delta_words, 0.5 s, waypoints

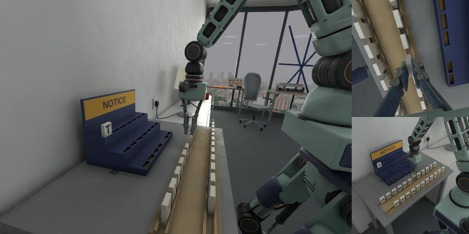R 67 214 578, 0 100 -1, -97 1 23, 11. Base. Camera 312, 2 28 96, 100 -6 0

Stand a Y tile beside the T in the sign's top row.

R left 77 up 59 near 17 tipaway 0 close 11 B500500500
